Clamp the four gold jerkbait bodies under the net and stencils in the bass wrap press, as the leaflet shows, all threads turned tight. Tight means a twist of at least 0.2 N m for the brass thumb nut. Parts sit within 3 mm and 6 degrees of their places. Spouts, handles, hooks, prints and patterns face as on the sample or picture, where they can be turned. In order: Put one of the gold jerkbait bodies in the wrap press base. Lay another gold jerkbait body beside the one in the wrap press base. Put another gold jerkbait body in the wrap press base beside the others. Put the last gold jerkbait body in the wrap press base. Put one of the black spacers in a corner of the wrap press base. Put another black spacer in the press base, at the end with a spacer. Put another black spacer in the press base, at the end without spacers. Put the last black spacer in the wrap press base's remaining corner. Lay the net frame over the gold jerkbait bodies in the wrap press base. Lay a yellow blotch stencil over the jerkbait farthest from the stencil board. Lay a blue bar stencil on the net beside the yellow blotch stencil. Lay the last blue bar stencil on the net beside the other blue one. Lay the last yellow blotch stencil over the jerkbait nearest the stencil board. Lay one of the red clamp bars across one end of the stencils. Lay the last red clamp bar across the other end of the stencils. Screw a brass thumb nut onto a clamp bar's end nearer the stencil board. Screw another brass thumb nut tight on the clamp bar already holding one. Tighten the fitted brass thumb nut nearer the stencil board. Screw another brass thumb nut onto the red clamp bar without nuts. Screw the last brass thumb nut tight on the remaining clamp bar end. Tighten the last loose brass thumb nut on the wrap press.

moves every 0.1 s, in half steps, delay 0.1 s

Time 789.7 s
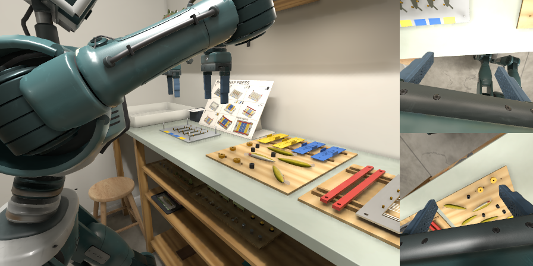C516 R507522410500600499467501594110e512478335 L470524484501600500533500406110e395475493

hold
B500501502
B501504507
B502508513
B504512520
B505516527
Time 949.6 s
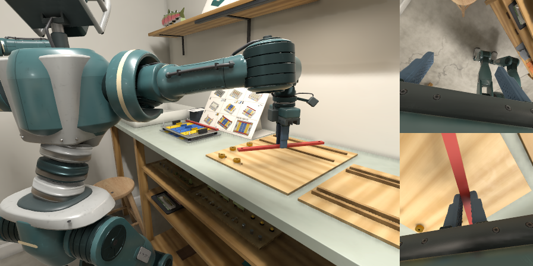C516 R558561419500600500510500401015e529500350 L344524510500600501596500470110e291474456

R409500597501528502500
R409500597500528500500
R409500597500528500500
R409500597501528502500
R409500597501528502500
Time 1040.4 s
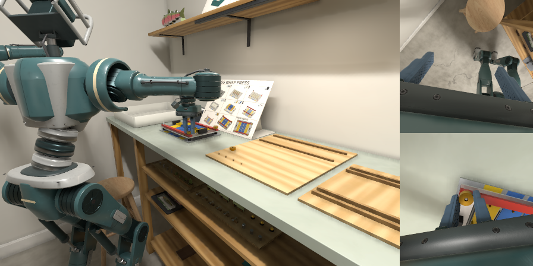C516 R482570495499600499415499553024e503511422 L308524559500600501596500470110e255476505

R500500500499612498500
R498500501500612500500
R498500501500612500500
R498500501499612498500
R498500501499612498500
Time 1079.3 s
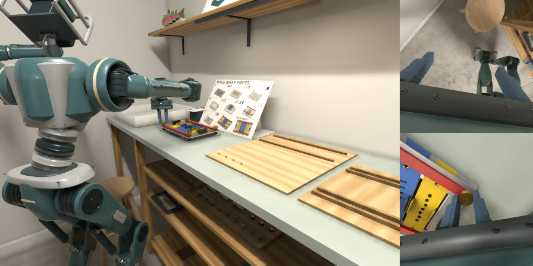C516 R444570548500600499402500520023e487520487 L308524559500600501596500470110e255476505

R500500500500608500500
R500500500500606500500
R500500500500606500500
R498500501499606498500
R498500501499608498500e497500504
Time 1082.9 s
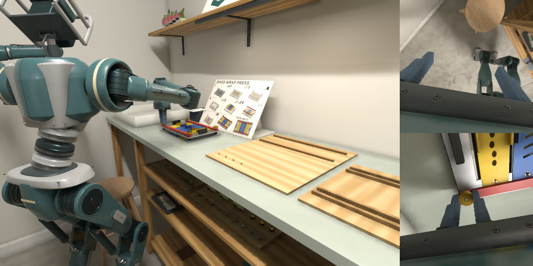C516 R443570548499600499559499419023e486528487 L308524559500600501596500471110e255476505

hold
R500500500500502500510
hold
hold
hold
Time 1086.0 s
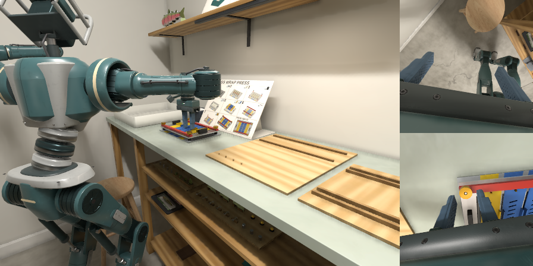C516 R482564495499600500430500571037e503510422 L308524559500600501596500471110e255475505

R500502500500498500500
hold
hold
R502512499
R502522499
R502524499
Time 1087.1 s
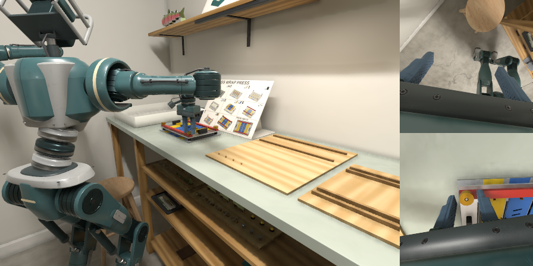C516 R482570494499600500427500569037e503510422 L308524559500600501596500470110e255475505

hold
hold
hold
R500502500500506500490
R500502500500540500490
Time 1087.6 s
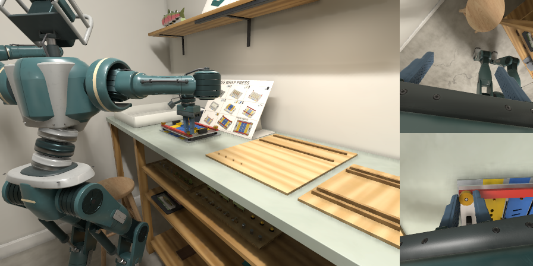C516 R482570495499600500427500569024e503510422 L308524559500600501596500471110e255475505

R500502500500578500500
R500502500500598500500
R500502500500602500500
R500502500498602501500
R500502500498602501500
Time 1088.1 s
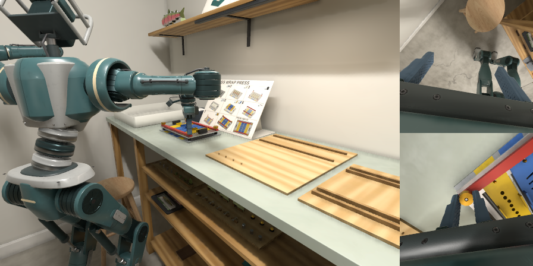C516 R482570495499600500493500600023e503510422 L308524559500600501596500470110e255475505

R500500500500602500500
R500500500500602500500
R500500500500602500500
R500500500500602500500
R500500500500602500500
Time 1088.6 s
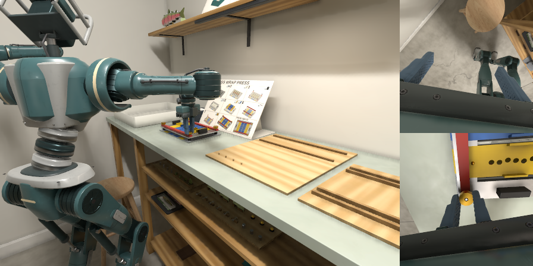C516 R482570495499600500576501565023e503510422 L308524559500600501596500471110e255475505

R500500500500596500500
R500500500500570500500
R500500500500544500500
R500500500498530501500
R500500500498526501500
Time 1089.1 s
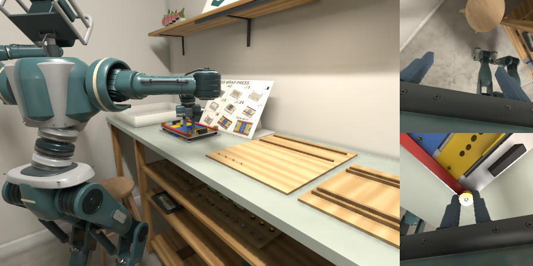C516 R482570495499600500600501506023e503510422 L308524559500600501596500470110e255475505

R500500500500526500500
R500500500500526500500
R500500500500526500500
R500500500500526500500
R500500500500526500500
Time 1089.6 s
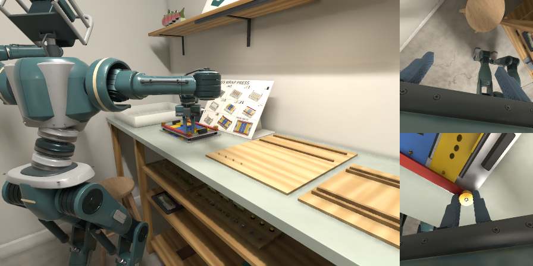C516 R482570495499600499599501483023e503510422 L308524559500600501596500470110e255475505

R500500500500526500500
R500500500500526500500
R500500500500526500500
R500500500500526500500
R500500500500526500500
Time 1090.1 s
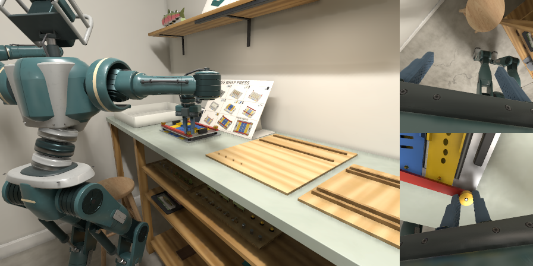C516 R482570495499600499592501461023e503510422 L308524559500600501596500470110e255475505

R500500500500526500500
R500500500500528500500
R500500500500528500500
R500500500500526500500
R500500500500526500500
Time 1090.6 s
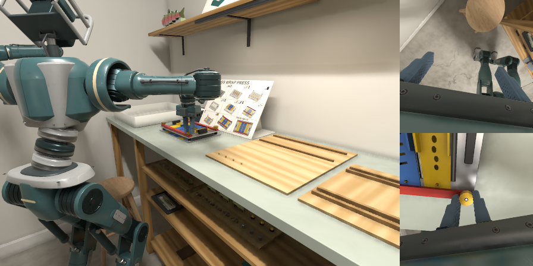C516 R482570495499600499581500441023e503510422 L308524559500600501596500470110e255475505

R500500500500526500500
R500500500500526500500
R500500500500528500500
R500500500500528500500
R500500500500526500500
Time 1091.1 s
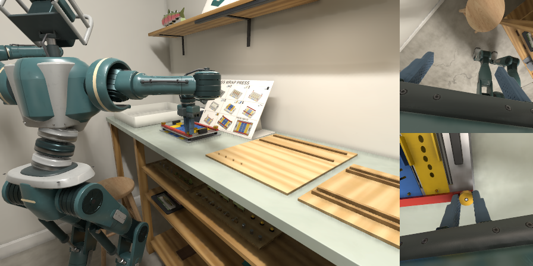C516 R482570495499600500565500424023e503510422 L308524559500600501596500470110e255475505

R500500500500526500500
R500500500500498500500
hold
hold
hold
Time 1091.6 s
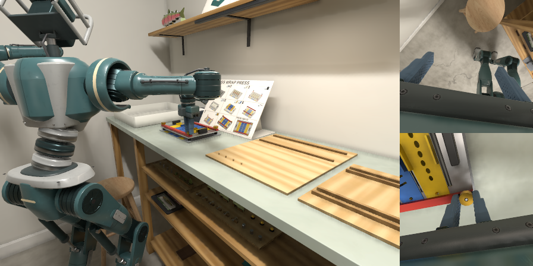C516 R482570495499600500560500420023e503510422 L308524559500600501596500470110e255475505

hold
R500500500500514500500
R500500500500528500500
R500500500500524500500
hold
hold
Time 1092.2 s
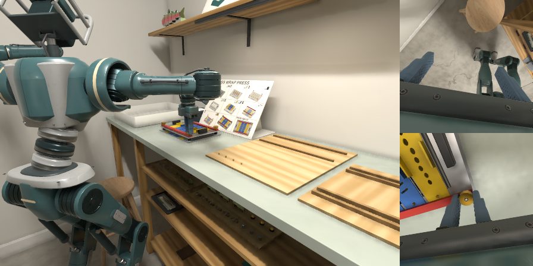C516 R482570495499600500550500413023e503510422 L308524559500600501596500471110e255475505

R500500500500504500510
hold
hold
hold
R500498500
R500486500
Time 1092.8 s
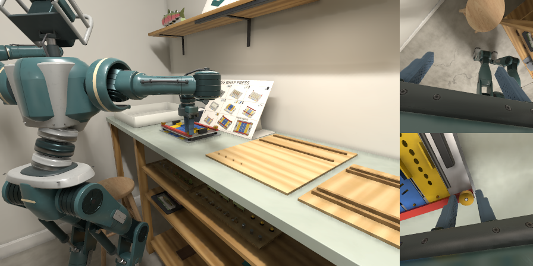C516 R482570495499600500548500412033e503510422 L308524559500600501596500470110e255475505

R500468500
R501440497500510500500
R506416490500520500540
R521410468500528500540
R538418443500534500540
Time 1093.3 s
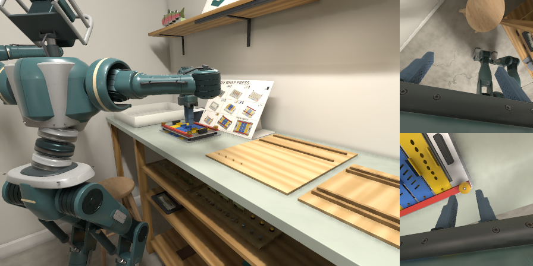C516 R483556493499600500540500408038e502509421 L308524559500600501596500471110e255475505

R551444422500534500537
R561468410500532500500e453460400
R562482405498530501500e444460405
R562488408498528501500e442468413
R553490421500522500500
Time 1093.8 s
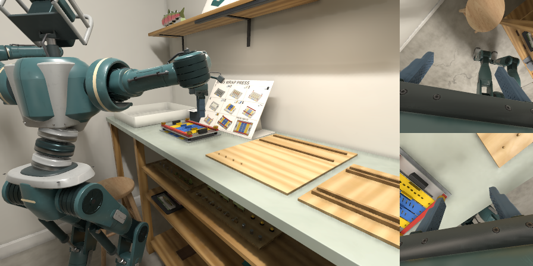C516 R498544471499600500510500401079e492498399 L308524559500600501596500470110e255475505

R542492439500518500500
R527494458498512501500
R516496475500508500500
R508498489
R503500496
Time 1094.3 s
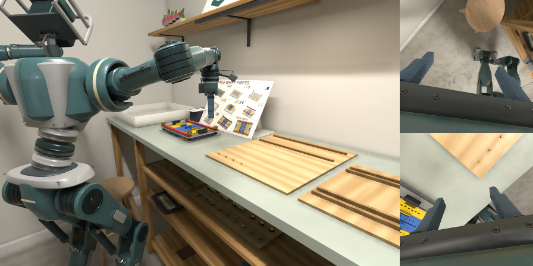C516 R507542459499600501497501400079e483494387 L308524559500600501596500471110e255476505

hold
hold
hold
hold
hold
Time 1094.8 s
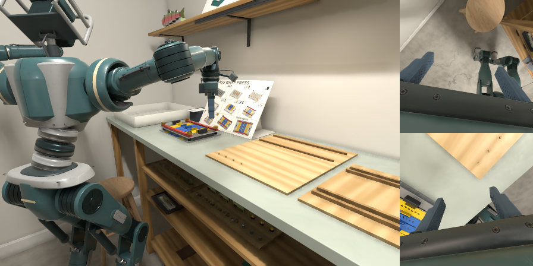C516 R507543458499600500497500400079e482494387 L308524559500600501596500470110e255476505

hold
hold
hold
hold
hold
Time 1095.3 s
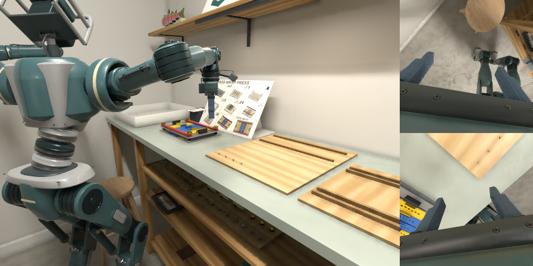C516 R507543458499600500497500400079e482494387 L308524559500600501596500470110e255475505

done
